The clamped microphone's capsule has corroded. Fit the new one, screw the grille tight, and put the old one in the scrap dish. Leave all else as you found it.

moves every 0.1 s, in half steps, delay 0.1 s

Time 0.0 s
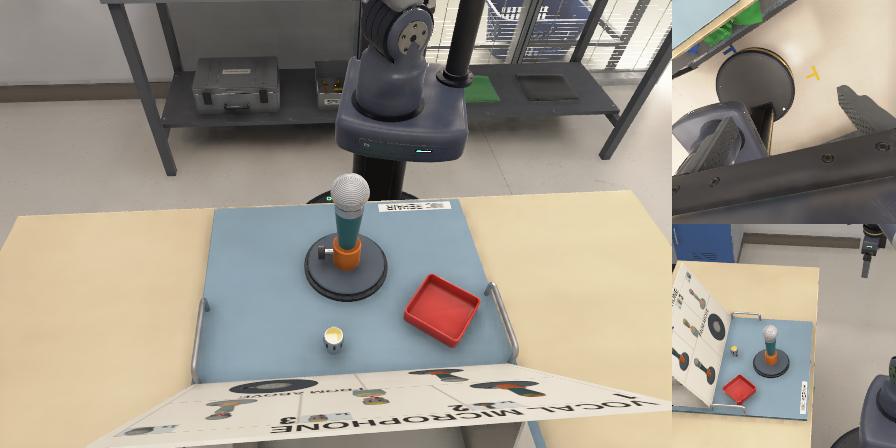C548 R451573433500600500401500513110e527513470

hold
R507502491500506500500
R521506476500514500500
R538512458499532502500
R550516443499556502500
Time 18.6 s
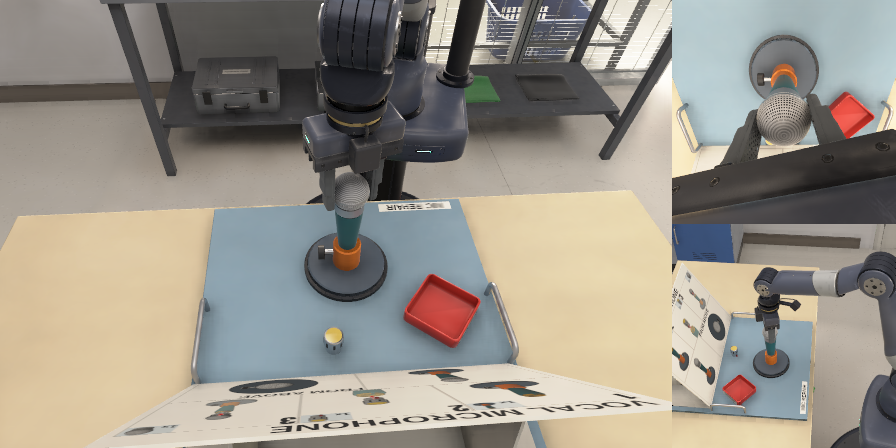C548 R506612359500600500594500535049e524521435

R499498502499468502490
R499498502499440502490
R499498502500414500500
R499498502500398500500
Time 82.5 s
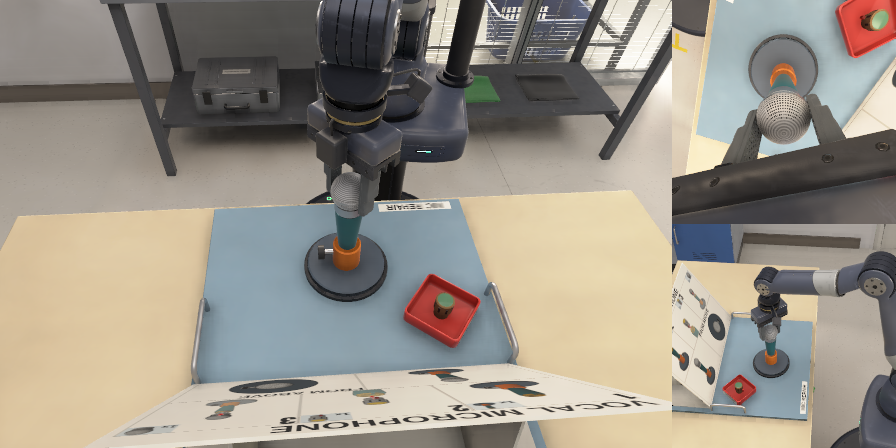C548 R506612359500600500568500427049e524521436

R500498503500584500500
R500498503500600500500
R500498503500608500500
R500498503500608500500
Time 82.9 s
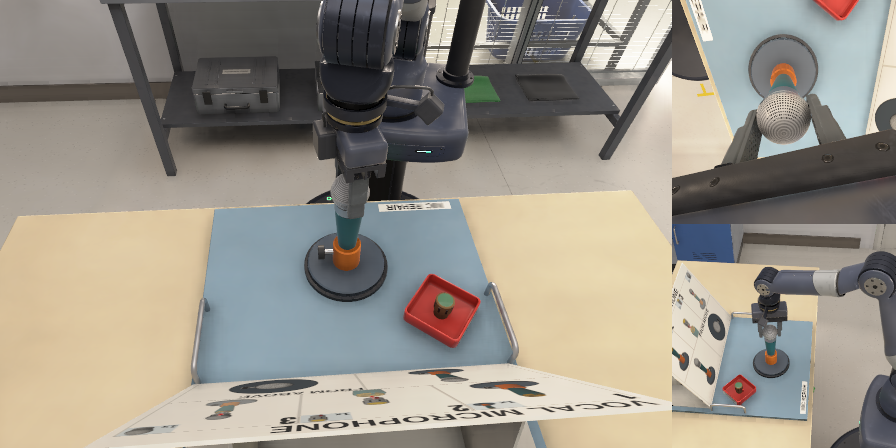C548 R506612359500600500515500401049e524521436

R499498502500610500500
R499498502500610500500
R500498500498608499500
R500498500498610499500
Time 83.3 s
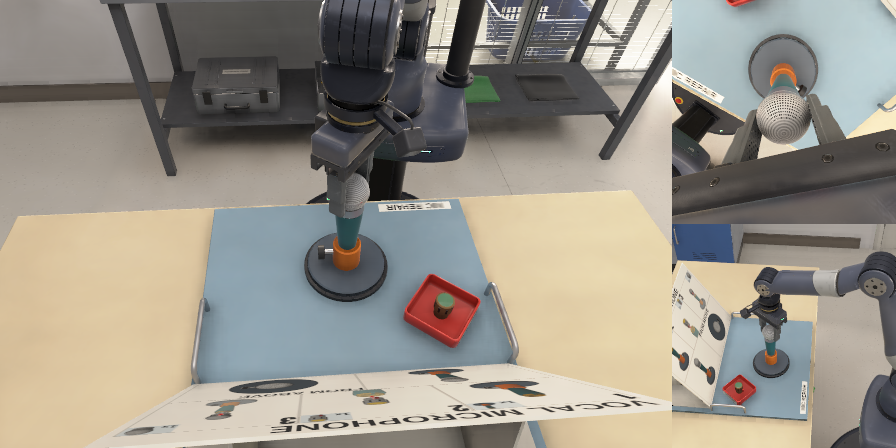C548 R506612359499600500437500422049e524521436

R500498500498608499500
R500498500498608499500
R500498500498610499500
R499498502500610500500
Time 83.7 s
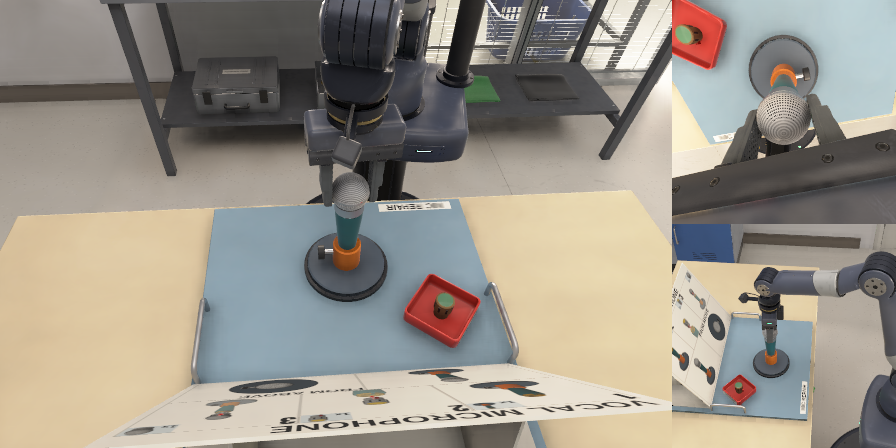C548 R506612359500600500400500495049e524521436

R499498502501608498500
R497498500498610499500
R497498500498608499500
R497498500498610499500
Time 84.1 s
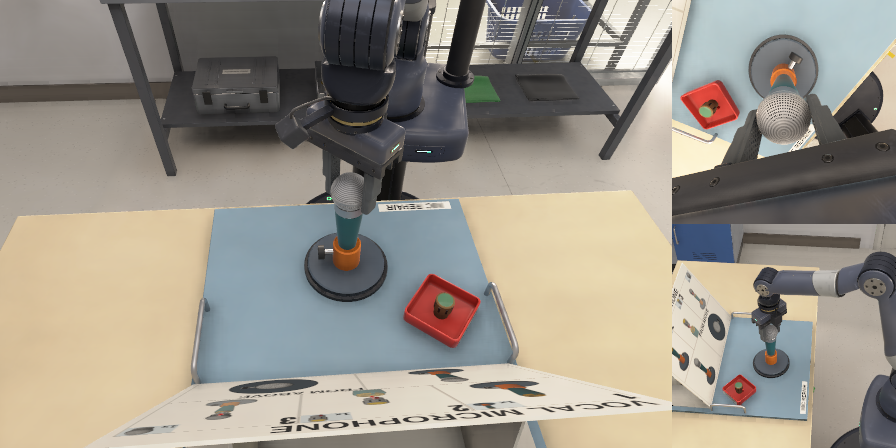C548 R507612359500600500429500570049e524521436

R497498500498610499500
R497498500498610499500
R497498500498610499500
R499498502500608500500
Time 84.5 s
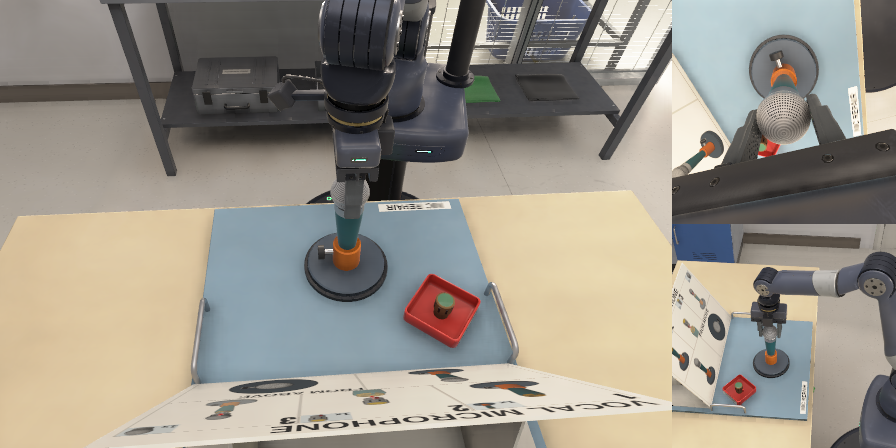C548 R507612359500600500505499600049e524521435

R498498503499610502500
R498496503499608502500
R498498503500594500500
R498498503500572500500
